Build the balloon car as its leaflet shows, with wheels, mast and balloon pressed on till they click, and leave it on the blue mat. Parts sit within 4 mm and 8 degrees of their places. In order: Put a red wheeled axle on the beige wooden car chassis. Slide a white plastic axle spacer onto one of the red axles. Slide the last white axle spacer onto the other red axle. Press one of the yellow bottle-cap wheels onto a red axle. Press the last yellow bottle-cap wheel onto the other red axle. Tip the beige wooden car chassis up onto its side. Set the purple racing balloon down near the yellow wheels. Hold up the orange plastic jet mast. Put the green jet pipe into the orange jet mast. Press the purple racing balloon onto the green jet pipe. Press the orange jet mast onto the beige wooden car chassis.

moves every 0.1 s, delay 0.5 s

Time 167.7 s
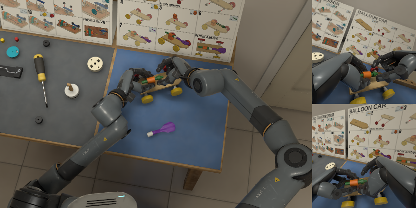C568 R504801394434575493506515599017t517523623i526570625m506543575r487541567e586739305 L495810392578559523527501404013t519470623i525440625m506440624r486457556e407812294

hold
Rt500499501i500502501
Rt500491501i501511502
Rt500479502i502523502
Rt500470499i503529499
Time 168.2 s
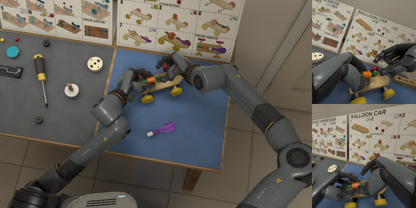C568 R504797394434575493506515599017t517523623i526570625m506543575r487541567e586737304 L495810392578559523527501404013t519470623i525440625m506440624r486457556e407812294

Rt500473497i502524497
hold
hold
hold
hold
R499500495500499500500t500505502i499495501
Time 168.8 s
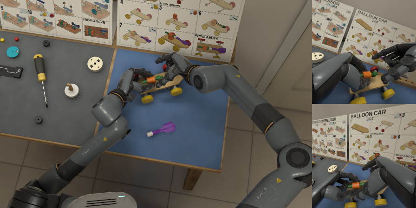C568 R504797394434575493506515599055t517498625i528597626m506543575r487541567e586737304 L495810392578559523527501404013t519470623i525440625m506440624r486457556e407812294

R498499489500499499500t500510502i499489501
R497497480500499497500t500511501i499490500
R495495472501498496500t500511501i499493499
R493495462501497493500i499493493e504469488
R491496455501495491500t500504499i499490487e502463487
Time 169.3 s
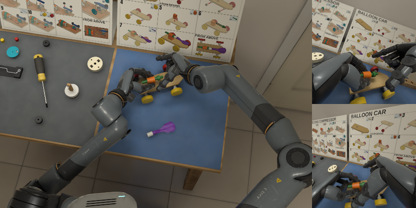C568 R504797394434575493506515599069t517488622i529603624m506543575r487541567e586737304 L495810392578559523527501404013t519470623i525440625m506440624r486457556e407812294

R490498452502494490500t500502496i499489485
R490503451502494489500t500506491i499490489
R490512452501495488500t500511484i499490495
R491520457501495488500t500510486i499490499
R493529467501495490500t500510491i499495500
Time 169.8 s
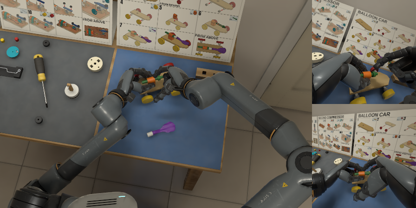C568 R501795379441580491503513599045t517503625i527586622m506543575r487541567e589727300 L495810392578559523527501404013t519470623i525440625m506440624r486457556e407812294

R495535478501496492500t500510497i500497500
R497533488501497494500t500504499i500497499
R498528495501498496500t501507498i499490496m500500498r500500498e492511514
R499520498500499497500t500501500i500500501m500501500r500499500e494508510
R500513499t500503501m500500501r500500501e497507506
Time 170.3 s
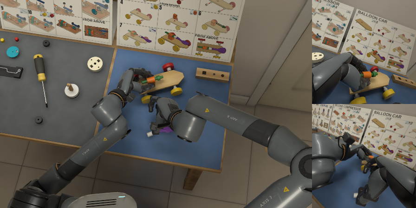C568 R497801354458590490496509599025t517515609i526569609m506543575r487541567e587713296 L495810392578559523527501404013t519470623i525440625m506440624r486457556e407812294

R500506500t500501501r500500501
Ri500502500
hold
hold
R500505501
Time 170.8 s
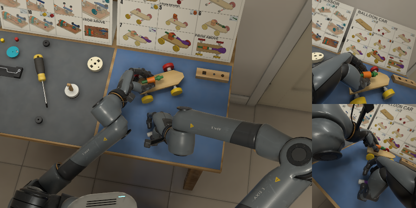C568 R496816348466594489492509599013t517524607i526564608m506544574r487540566e583719303 L495810392578559523527501404013t519470623i525440625m506440624r486457556e407813294

R501511502501500500500
R501512501
R500510500
R500508500
R500506501
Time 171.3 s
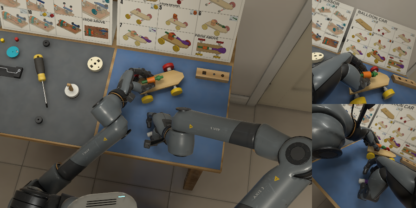C568 R496817348467594489492509599014t518525607i526567609m506543575r487540567e583720303 L495810392578559523527501404013t519470623i525440625m506440624r486457556e407812294

hold
hold
R500502500
Rt500503500i500497500
Rt500505500i500496500
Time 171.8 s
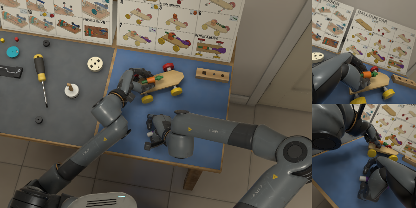C568 R496823349467594490492508599014t518525607i526567609m506543575r487540567e583724305 L495810392578559523527501404013t519470623i525440625m506440624r486457556e407812294

R501501500
Ri500496500
Ri500496500
Rt499501500i499496500
Rt499502500i499496500
Rt499503501i499496501
Rt500500501i500501501
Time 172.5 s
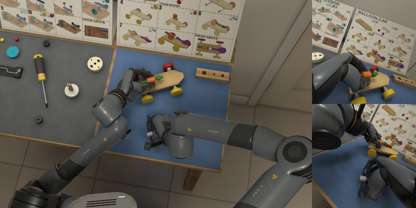C568 R496823349467594490492508599008t518529607i525564608m506543575r487540567e583725305 L495810392578559523527501404013t519470623i525440625m506440624r486457556e407812294

Rt500501500i500499499m500500499
Rt501503498i500497497m500500497r500500497
Rt500504499i499495498
Rt500504499m500500497r500500497
Rm500500497r500500497
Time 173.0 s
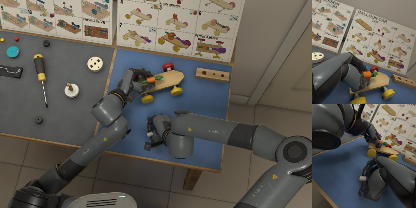C568 R496823349467594490492508599003t517531607i525558609m506543575r487540567e583725305 L495810392578559523527501404013t519470623i525440625m506440624r486457556e407812294

Rt500504499m500500497r500500497
Ri500496498m500500497r500500497
Rm500500497r500500497
R500499500t501505499i500495498m500500497
R500495500t501509497i499492496m500500497r500501498
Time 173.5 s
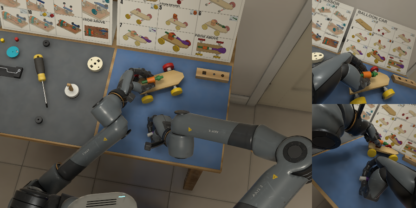C568 R496823349467594490492508599001t518533607i525556608m506543572r487540564e583725305 L495810392578559523527501404013t519470623i525440625m506440624r486457556e407812294

R500490503m500500497r500501498
R503485510500501500500t501505498i500495498
R507483520500502500500t502503499i500496498m500501498r500501499
R512484531499502500500r500501499
R515486541499503500500r500501499
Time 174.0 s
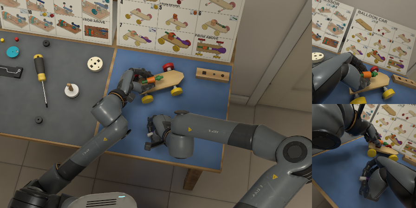C568 R497823349467594490492508599000t517533607i525556608m506544567r487540559e583725305 L495810392578559523527501404013t519470623i525440625m506440624r486457556e407812294

R517488546500504501500
R517489548500505501500
R518489549500505500500
R517490548500505500500
R515492544500504501500t501505498
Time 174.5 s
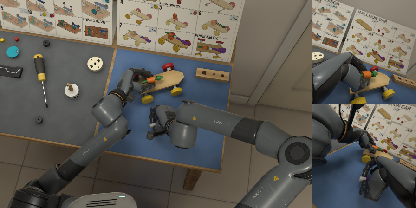C568 R500815357467594491495508600001t517533607i525556609m506544564r487542557e583719304 L495810392578559523527501404013t519470623i525440625m506440624r486457556e407812294

R513494540500503501500t501506497i500495497
R509499532500502500500t501505498i500496498
R504503523501502500500t501506498i499495497
R498506511t502507498i500494497
R496507502t502506498i500495497
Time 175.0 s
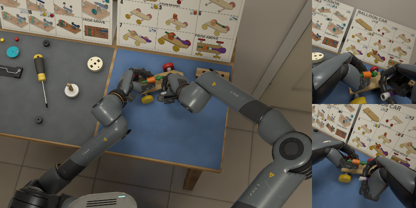C568 R509809383466594493504509600001t517533607i525556609m506545564r486543556e580721307 L495810392578559523527501404013t519470623i525440625m506440624r486457556e407812294

Rt502504498i500496498
R499501500
hold
hold
R499500499501500496500e493490503
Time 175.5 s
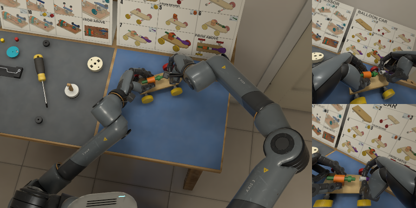C568 R512808398465593494507509599001t517533607i525556609m506545564r486543556e577728311 L495810392578559523527501404013t519470623i525440625m506440624r486457556e407812294

R498499499502499493500e488483505
R497498500503499491500t501506498
R499499500503499491500t501505499
R500499500
R500500500500500498500t502505498
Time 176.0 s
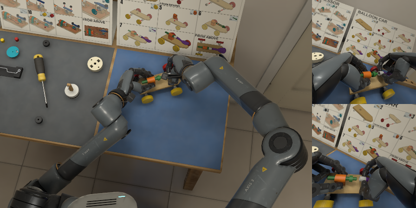C568 R511810398465593495507509599002t517532607i525557609m506545564r486543556e577728311 L495810392578559523527501404013t519470623i525440625m506440624r486457556e407812294

hold
R500500501
hold
R500500500
hold
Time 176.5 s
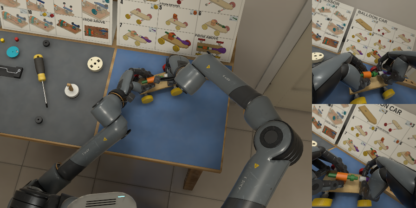C568 R511809398477597498507503600002t517532607i525557609m506545564r486543556e571721313 L495810392578559523527501404013t519470623i525440625m506440624r486457556e407812294

R498500499
R497499499
R496500499
R496500499
R496500499
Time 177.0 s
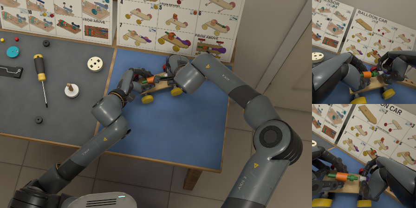C568 R511809398478597498507504600002t517532607i525557609m506545564r486543556e571721314 L495810392578559523527501404013t519470623i525440625m506440624r486457556e407812294

R496500499
R496500499
R496500499
R496500499
R496500498
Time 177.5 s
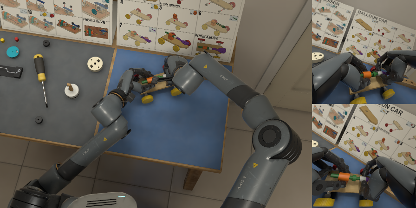C568 R509809397478597498507504600002t517532607i525557609m506545564r486543556e570720314 L495810392578559523527501404013t519470623i525440625m506440624r486457556e407812294

R496500498
R495501499
R495501499
R495500499
R495500499
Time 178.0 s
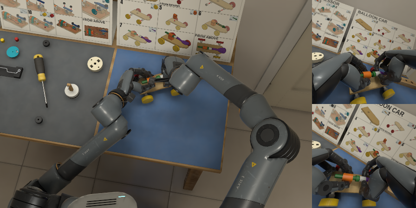C568 R507809396478597498507504600002t517532607i525557609m506545564r486543556e569720314 L495810392578559523527501404013t519470623i525440625m506440624r486457556e407812294

R496500499
Rt502506498i500494497
R501500500t502507497i499493496 L500500500500500500500
hold
hold
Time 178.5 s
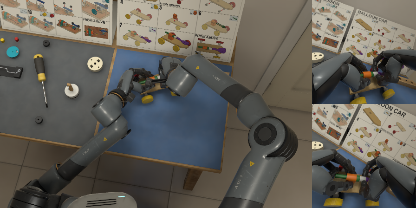C568 R505809396478597498507504600002t517532607i525557609m506545564r486543556e567719315 L495810392578559523527501404013t519470623i525440625m506440624r486457556e407812294

hold
hold
hold
Rt502509496i499491495
Rt503511495i499490494
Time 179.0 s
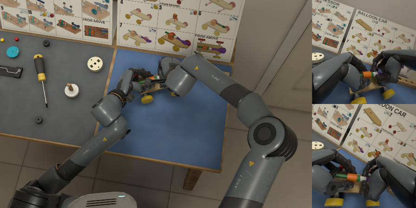C568 R505809395478597498507504600002t517533607i525557609m506545564r486543556e567719315 L494810392578559523527501404013t519470623i525440625m506440624r486457556e407812294

hold
Ri499489494
R499500500t503511496
R498500500
R497500499
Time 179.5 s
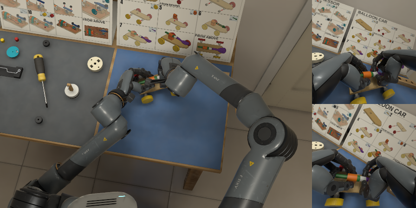C568 R505809395478597498507504600001t517533607i525557609m506545564r486543556e567719315 L494810392578559523527501404013t519470623i525440625m506440624r486457556e407812294

R496500499
R496500499t504513494i499487492
R495500498t504516493i499485491
R495500498t505518491i499483489
R494500498t506519490i499481487
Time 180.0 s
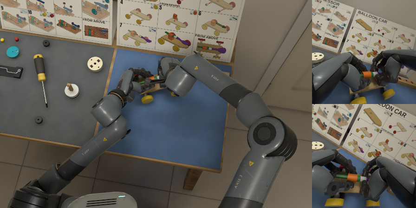C568 R504809395478597498507504600001t517533607i525556609m506545564r486543556e567719315 L494810392578559523527501404013t519470623i525440625m506440624r486457556e407812294

R494500498t507521488i499479485
R493500498t507522487i499478484
R493500498
R493500498
R492500497
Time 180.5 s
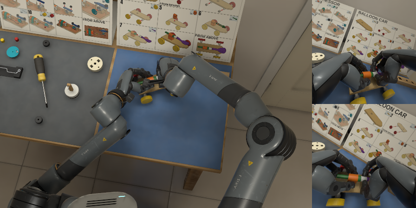C568 R503809395478597498507504600000t516534607i525557609m506545564r486543556e566719315 L494810392577559523527501404013t518470623i525440625m506440623r486457556e406812294

R491500497
R491500497
R491500497
R491501497
hold
